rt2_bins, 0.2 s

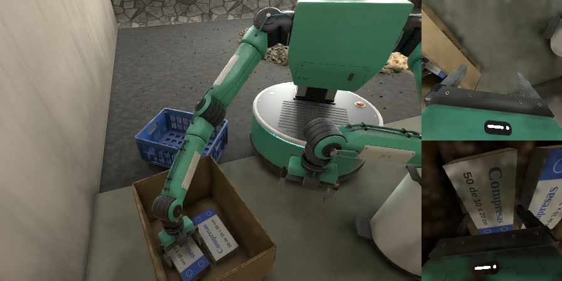R 742 -371 58, 15 22 -96, -84 55 0, 110. L 583 -39 321, 0 0 -100, 0 100 0, 110. Camera 1028 -138 857, -71 -28 -64, -34 94 -4

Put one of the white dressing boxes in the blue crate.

0 128 128 119 128 127 126 0 128 128 128 128 128 128 0
